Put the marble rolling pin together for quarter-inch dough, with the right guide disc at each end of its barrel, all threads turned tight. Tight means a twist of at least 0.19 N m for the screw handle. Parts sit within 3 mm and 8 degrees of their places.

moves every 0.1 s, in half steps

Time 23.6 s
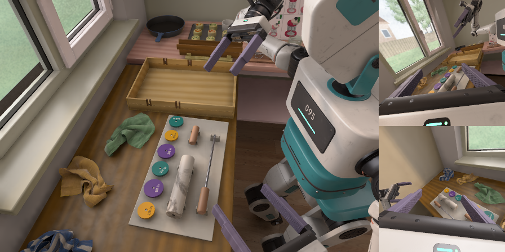C546 R513605403441550436453543577128e544621501 L520629318451507587586521546128e596685273

hold
R500494500 L500494500
R500482500e500482500 L500482500e500482500
R500468500e502466502 L500468500e502466502
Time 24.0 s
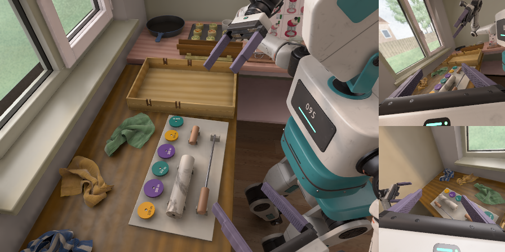C546 R513602403441550436453543577128e544620501 L520626318451507587586521546128e595683272

R502454500e498456500 L500456500e500456500
R500448500e493452495 L500448500e495452493
R498454500e496456497 L500454500e497456495
R500462500e500460500 L500460500e500462500
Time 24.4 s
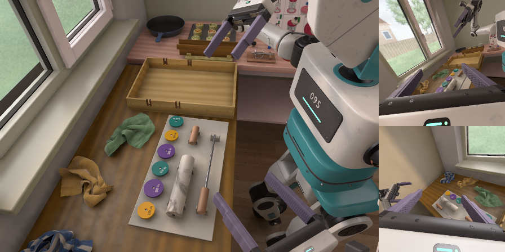C546 R513591403441550436453543577128e543610500 L520616318452507587586521546128e595673271

R500462500e500462500 L500462500e500462502
R500460500e500462500 L500460500e500460502
R500468500e507464505 L500468500e505464505
R500484500e511476508 L500482500e507476507
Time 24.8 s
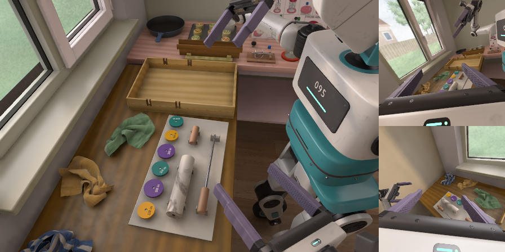C546 R513583403441550436453543577128e543601501 L520608318451507587586521546128e595664272

R500496500
hold
hold
hold
hold
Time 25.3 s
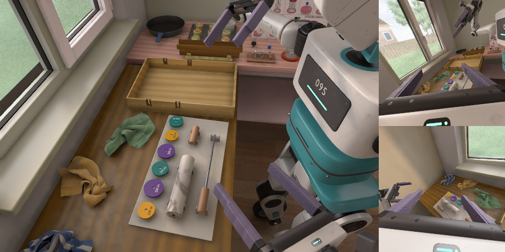C546 R513583403441550436453543577128e544600501 L520608318451507587586521546128e596663273

B495500500
B482500500
B470500500
B467500500
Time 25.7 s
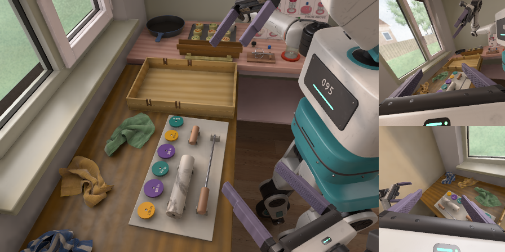C546 R519584404441550436453543577128e551600502 L527608319452507587586521546128e602663274

B476500500
hold
hold
hold
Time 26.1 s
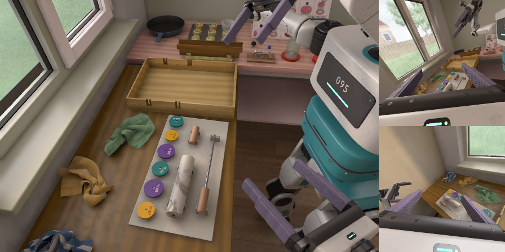C546 R526583405441550436453543577128e557600503 L533608320451507587586521546128e609663275

hold
hold
hold
hold
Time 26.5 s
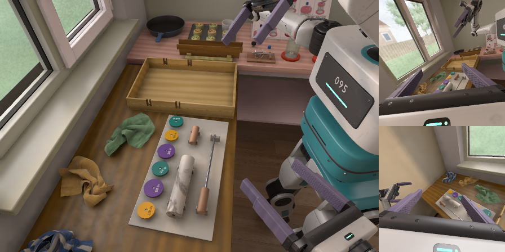C546 R526583405441550436453543577128e557600503 L533608320451507587586521546128e608663275

hold
hold
L500498502
L497494504504500499500
L496486509511500496500
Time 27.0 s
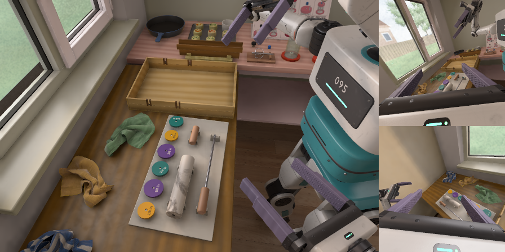C546 R526583405441550436453543577128e557600503 L533607320451506587586520547128e608663275

L495478515516502491500e498500500
L494468519523504488500e499498496
L492460521529504487500e498500500
L491454525534504484500e495502503
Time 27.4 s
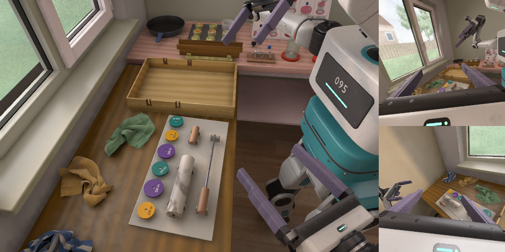C546 R526583405441550436453543577128e557600503 L531600324454495588588505547128e607663275

L491448527539508479500e493502505
L491440527546510474500e493502505
L489436524553512469500e493502505
L488434522555516466500e493502505
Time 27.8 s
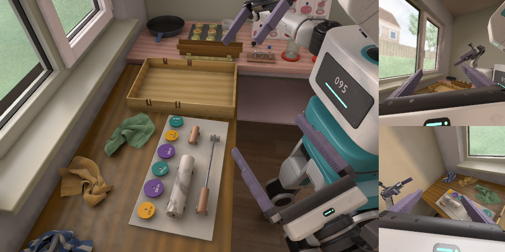C546 R526583405441550436453543577128e557600503 L529587330457474586589472536128e606663275

L484432517560520463500e491500506
L481434513563524457500e491502506
L478438506566528452500e491504506
L472444499571530448500e491502506
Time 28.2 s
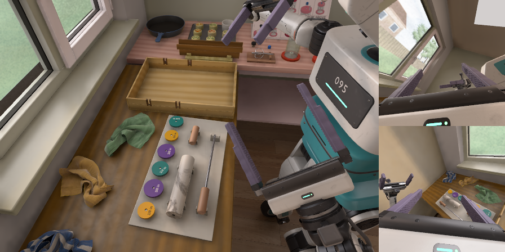C546 R526583405441550436453543577128e557600503 L525573333459448575576435497128e603663276

L465454493574534445500e493502507
L455468489574538441500e490502508
L446484486577540439500
L439502486577540437500
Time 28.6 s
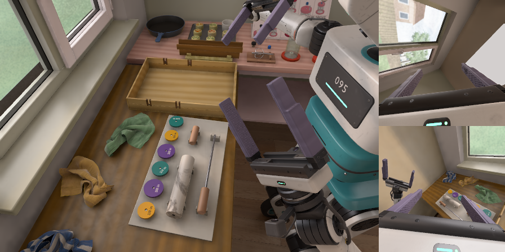C546 R526583405441550436453543577128e557600503 L515565331450431552534429438128e601664278

L435522490578540435500
L432542491580538434500e491500502
L429562497580536434500e489498502
L432580503578532435500e489498502
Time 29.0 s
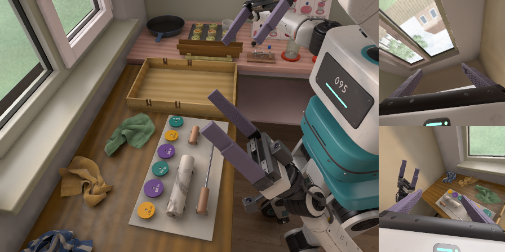C546 R526583405441550436453543577128e557600503 L500574330428437528483476404128e598664279

L439598509578528435500e490498500
L450614515576524435500e490496498
L462626519572518434500e490496498
L473634523567512435500e490496500
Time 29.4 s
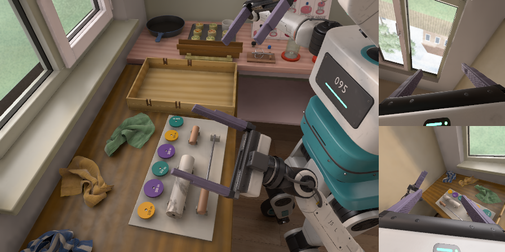C546 R526583405441550436453543577128e557600503 L489599333407466514471545415128e596664280

L489638526561506438500e490496500
L503638525556500441500e492496500
L516634521549494446500e492496500
L527626519542490449500e489496502
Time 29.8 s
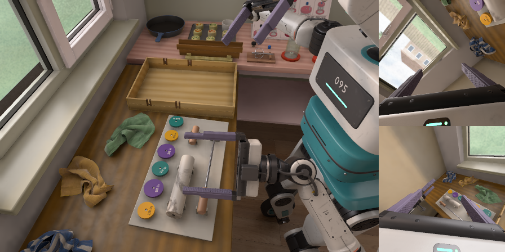C546 R526583405441550436453543577128e557600503 L489629339400505508499584445128e595664281

L533616517538488452500e489496502
L540606514533486457500e491498502
L543596508526484460500e493500503
L544582504521484465500e493498503
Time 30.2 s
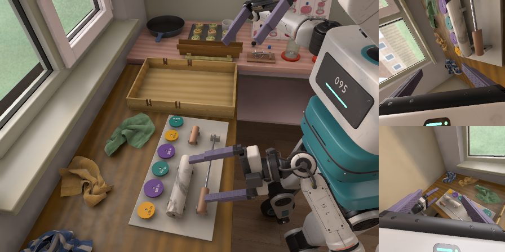C546 R526583405441550436453543577128e557600503 L498653342407536503533589470128e593663281

L542568502515486472500e494498501
L538556501513488476500e496500501
L533542498510490481500e497498504
L525530499505492487500e495498503
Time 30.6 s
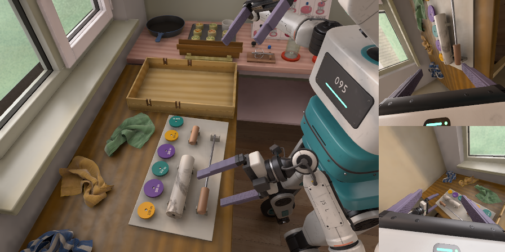C546 R526583405441550436453543577128e557600503 L507666342415552499551584484128e593663281

L516522499502494490500e495500503
L506510499503496494500e498500502
hold
L500500500
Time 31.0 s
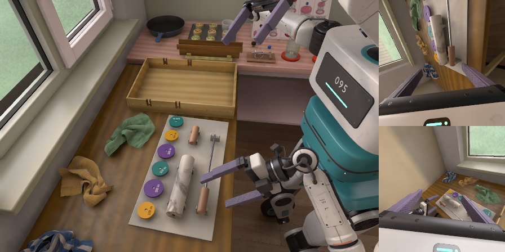C546 R526583405441550436453543577128e557600503 L509669342417556497556582487128e592663282

hold
hold
R494508499502500500460 L500500500498500500460
R489518496504498501460 L500502502498500498460
R479532492504496501460 L498504502501500496460
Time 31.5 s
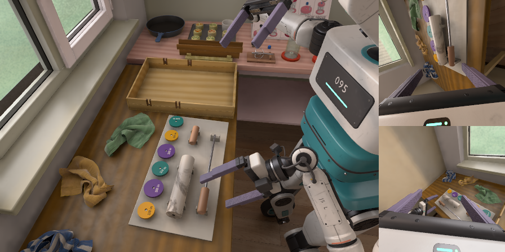C546 R524586404442551437452542577120e557601503 L509669342418557497557581486118e592663282

R471546490506494501500 L498506502499500496500
R461562489510492502469 L498510502499500496460
R454572485512492502500 L497512504499500494460
R450580484514492501500 L495512503498500491476
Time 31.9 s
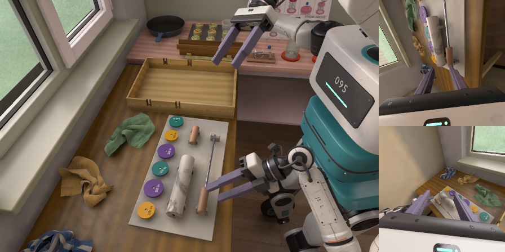C546 R515601401445555437447535577078e558608503 L508671342420560496560578486043e591663284

R448582484514492503500 L495510503497500493500
R448582484514492503500 L497512504499500494500
R448582484514490503500 L497514504500500492500
R448582484514490503500 L497512504498500491500
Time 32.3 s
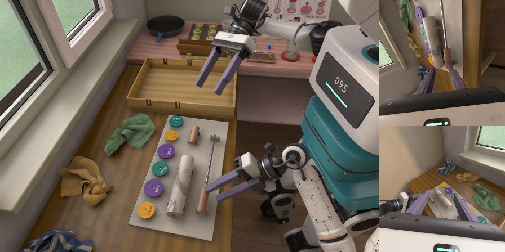C546 R503619397449561440441526576078e556616501 L507674343424565495565575485043e589664286

R448582484512492502500 L497512504498500491500
R448582484512492502500 L497512504500500492500
R446582484514492503500 L497512504499500494500
R446582484514490503500 L497512504497500493500
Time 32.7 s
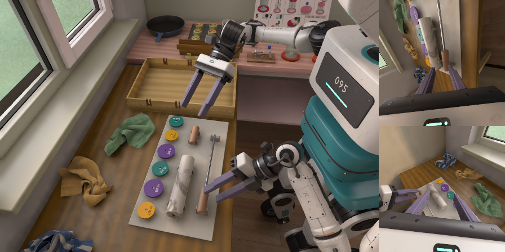C546 R491638393452566442435517574078e553623496 L507677344428569494569571484043e586664288

R448582484514490501500 L497512506498500491500
R448582484514492501500 L497512506500500492500
R448580484514492503500 L496510501499500494500e487496504
R448580484514492503500 L496510501499500494500e487494504
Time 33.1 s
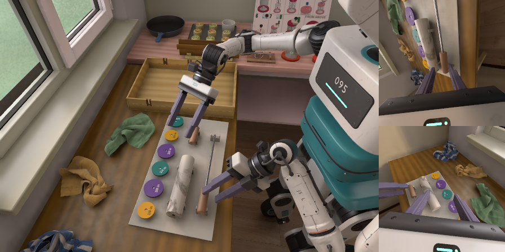C546 R480656390456572446429509570078e548630488 L506679345432573493573566483043e584663290

R448580484514492503500 L497512504498500491500
R450580484512492502500 L497512506498500491500
R454578485510494502500 L497512504500500492500
R461572482508494502500 L497510504499500494500
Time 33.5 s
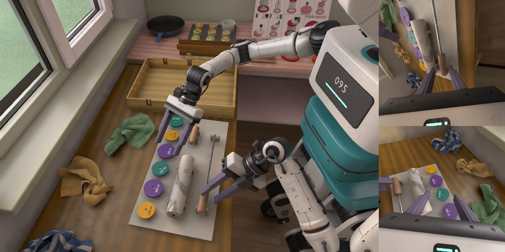C546 R469674386458576450425502566078e544635479 L505682346437577492577561482043e582663292

R467564481506496503500 L497510504499500494500
R476552485 L497510504499500494500
R486540489 L498508502499500496500
R491528492500500500500 L500504500498500498500
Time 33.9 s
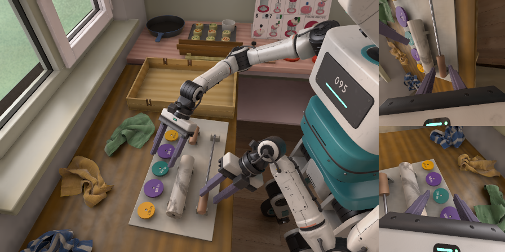C546 R465685383458577451424500565078e542639473 L505684346440579491579558482043e580663294

R493516493 L502502500500500498500
R496506497 L500502502500500498500
hold
L500500500
R500500500
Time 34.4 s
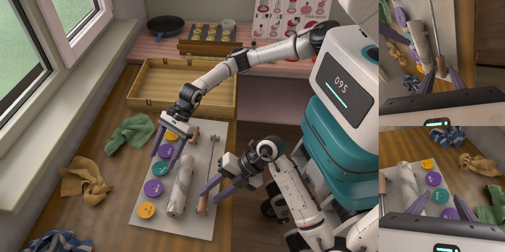C546 R464687382458576451424500565078e542640471 L505684346441580491580557482043e580663294

hold
hold
R500502498 L498502500
R498506498 L496506501
R497512495 L493512503
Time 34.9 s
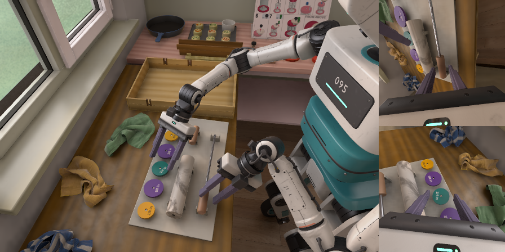C546 R463688382458577451424500565078e542640471 L504685346441580491580557482043e580663294

R495516493 L491516502
R495522493 L487518504
R493524493 L485522503
R493522493502500500500 L485520503
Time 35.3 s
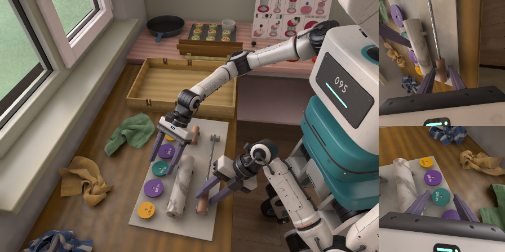C546 R462693380458577451424500565078e542642468 L501690347441580491580557482043e580664295

R495518493 L487516502
R497512495 L492512500
R498508498 L496508501
R498504498
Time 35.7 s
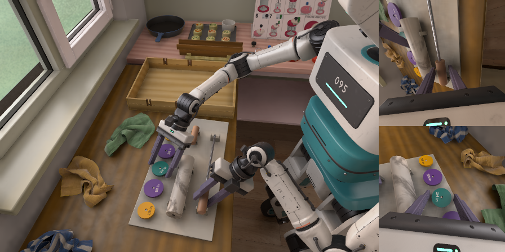C546 R462695379458577452424500565078e542643467 L499692347441580491580557482043e580664296

hold
hold
R500500500500500500471 L500500500500500500471
hold
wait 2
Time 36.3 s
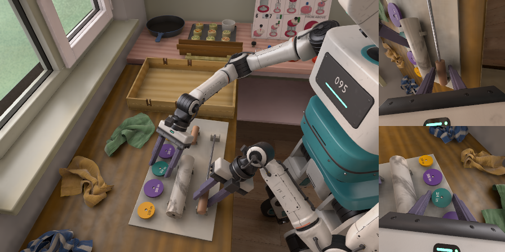C546 R462695379458577452424500565062e541643466 L499692347441580491580557482042e580664296

hold
hold
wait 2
R500494500 L500496500
R500490500 L500492500
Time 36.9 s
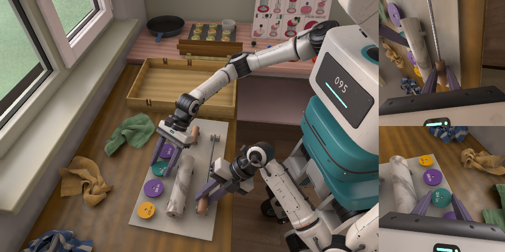C546 R462695379458577452424500565061e541643466 L500692347441580491580557482027e580664296

R500480500 L500484500e491492496
R502472498 L500478500502498500500
R505460493 L502476500508498500500
R509452487 L503476505512500500500
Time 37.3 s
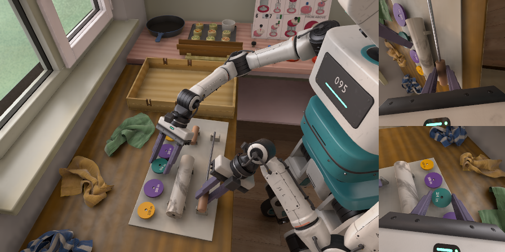C546 R462689378458577452424500565061e540641467 L500688347441580493580557484027e579663295

R512438480500498500500 L505478505518498499500
R517428473500496500500e480470496 L507480505527496499500
R521420465500496500500 L509486508535496497500
R524416462500496500500 L510492510542496496500
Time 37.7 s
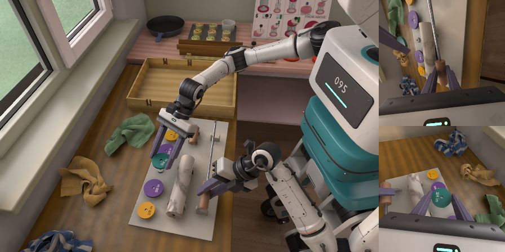C546 R466674373459577451423499564061e537635466 L501684349442581508581558497027e583664293

R527412456500496500500 L512496512545494496500e551516477
R529412457500496500500 L512498512549494497500e557516476
R527410456500496500500 L512496510549494497500e561516481
R527410456498494500500 L512496510549494497500e562516485
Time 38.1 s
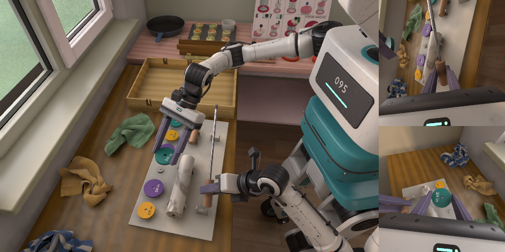C546 R472654363460577450421499561061e531627460 L504683352443575535582552522027e595668289

R529410455 L512494510549494497500
R529412457500496500500 L512494510550494495500
R527412456500496500500 L512494510550494495500
R527412456500494500500 L511492508549494497500
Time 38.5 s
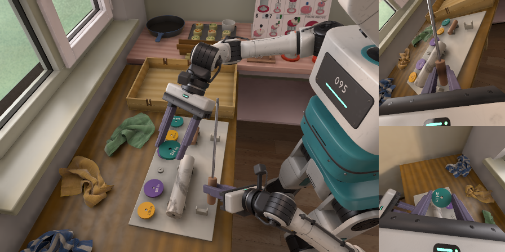C546 R478634353462577448419500558061e526617451 L506682354444558559582537543027e609671287

R527410456 L511490508549494497500
R529412457500496500500 L511492508549494497500
R528418461500496500500 L511492506545494496500
R529424465500496500500 L509492504542496496500
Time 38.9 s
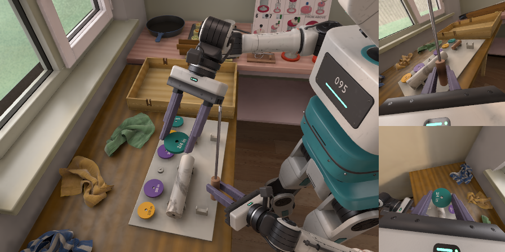C546 R484615344464577447417499556061e524604440 L509680355441534573581516557027e620673290

R534438472 L507492503533496496500
R538452481498498500500 L506494503525496499500
R543466490 L504494503518498499500
R545480496500498500500 L504496503513500498500
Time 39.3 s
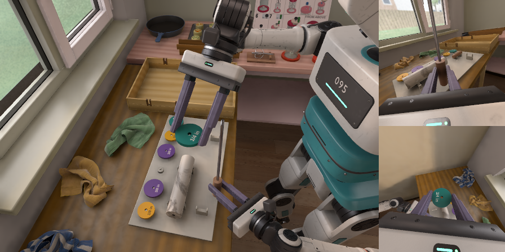C546 R493603339465577446416500554061e524597436 L510678356440519577579502561027e625675294

R544494502 L502498500506500499500
R544502506
R535504507
R527504507
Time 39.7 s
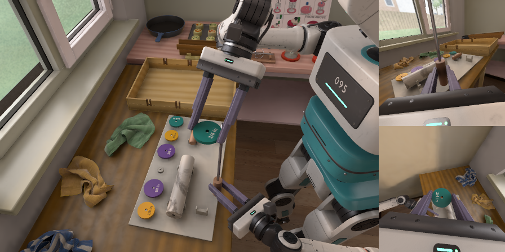C546 R502603340465577446416500554061e524596437 L510678356440517578579500561027e625675295

R519504506
R514502503
hold
R502500500
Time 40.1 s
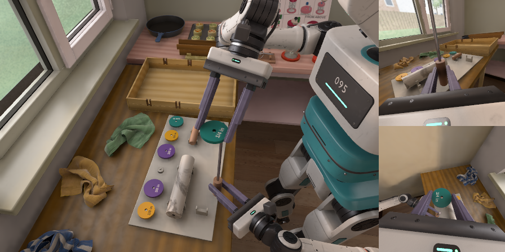C546 R505604341466577446416500554061e524597437 L510678356440517578579500561027e625675295

hold
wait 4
R505500507
R510500514
R516502525
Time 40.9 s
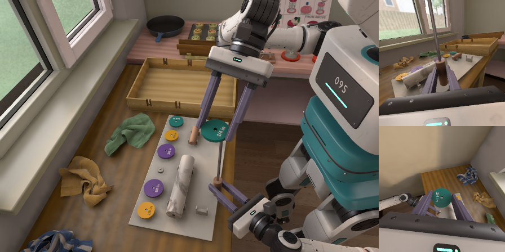C546 R506604343465577446416500554061e524597439 L510678356440517578579500561027e625675295

R520504534
R520504536e500516522
R519506530e501512518
R511508516e501504516
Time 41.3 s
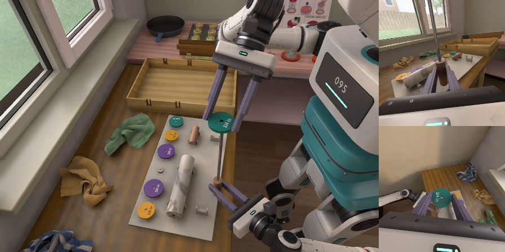C546 R510605350465577446416500554061e524600444 L510678356440517578579500561027e625675295

R505506507e500502508
R502506502e499510504
R500508502
R500508500
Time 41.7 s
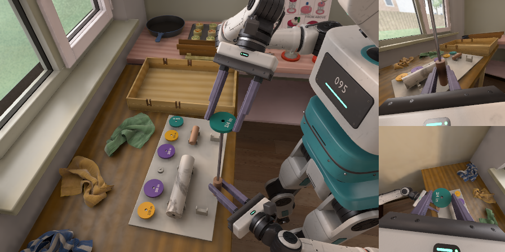C546 R511606351465577446416500554061e524601445 L510678356440517578579500561027e625675295

R500506500
R500504500
hold
hold
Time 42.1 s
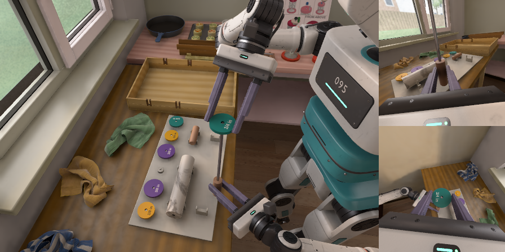C546 R511607351466577446416500554061e524602446 L510678356440517578579500561027e625675295

R502500500
hold
R500500500
R500502500
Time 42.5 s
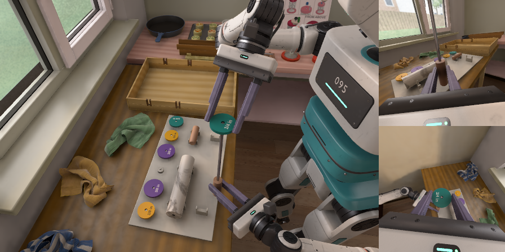C546 R511607351466577446416500554061e524602446 L510678356440517578579500561027e625675295

R500510500
R500520500
R500536500
R500552500
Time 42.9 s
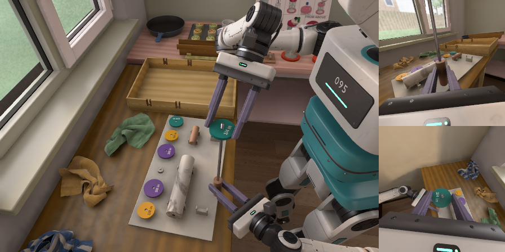C546 R511614351465577446416500554061e525605447 L510678356440517578579500561027e625675295

R500564500
R500574500
R502578500
R502578500
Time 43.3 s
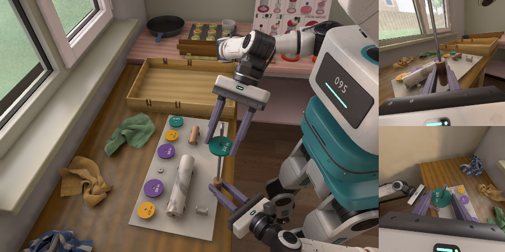C546 R511630351465577446416500554061e526615451 L510678356440517578579500561027e625675295

R500578500
R500578502
R500578502
R500578500
